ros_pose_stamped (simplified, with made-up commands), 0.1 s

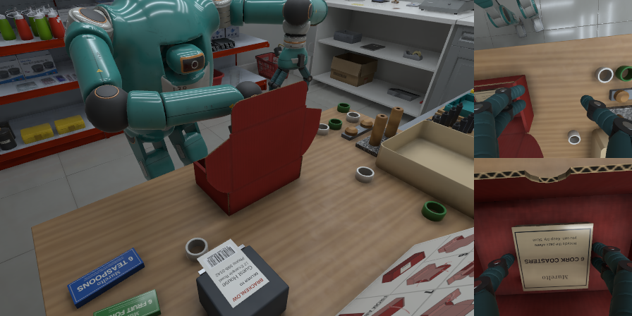R 475 -79 821, 1 1 -100, 17 99 1, 111, tips 0 -65 146, 12 63 147, -12 64 147. L 440 146 973, 1 0 -100, 34 94 0, 79, tips 0 48 146, 12 -48 147, -12 -47 147. Base. Camera 904 -562 1335, -57 58 -58, 72 69 -2
right_pose: {position: {x: 0.4749, y: -0.0792, z: 0.8206}, orientation: {x: 0.086, y: 0.996, z: 0.003, w: 0.006}}
right_gripper: {position: 0.1110}
right_thumb: {thumb_x: 0.0000, thumb_y: -0.0646, thumb_z: 0.1460}
right_index: {index_x: 0.0115, index_y: 0.0632, index_z: 0.1470}
right_middle: {middle_x: -0.0115, middle_y: 0.0637, middle_z: 0.1468}
left_pose: {position: {x: 0.4401, y: 0.1461, z: 0.9733}, orientation: {x: 0.171, y: 0.985, z: 0.001, w: 0.003}}
left_gripper: {position: 0.0786}
left_thumb: {thumb_x: 0.0000, thumb_y: 0.0484, thumb_z: 0.1457}
left_index: {index_x: 0.0115, index_y: -0.0475, index_z: 0.1467}
left_middle: {middle_x: -0.0115, middle_y: -0.0470, middle_z: 0.1465}
base: {forward: 0.0000, left: 0.0000, turn_left: 0.000}

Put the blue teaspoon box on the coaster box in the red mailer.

right_pose: {position: {x: 0.4740, y: -0.0788, z: 0.8456}, orientation: {x: 0.086, y: 0.996, z: 0.003, w: 0.006}}
right_index: {index_x: 0.0115, index_y: 0.0639, index_z: 0.1469}
right_middle: {middle_x: -0.0115, middle_y: 0.0638, middle_z: 0.1467}
left_pose: {position: {x: 0.4401, y: 0.1461, z: 0.9733}, orientation: {x: 0.170, y: 0.985, z: 0.001, w: 0.003}}
left_gripper: {position: 0.0791}
left_thumb: {thumb_x: 0.0000, thumb_y: 0.0487, thumb_z: 0.1457}
left_index: {index_x: 0.0115, index_y: -0.0472, index_z: 0.1467}
left_middle: {middle_x: -0.0115, middle_y: -0.0467, middle_z: 0.1465}
base: {forward: -0.0002, left: 0.0002, turn_left: 0.000}
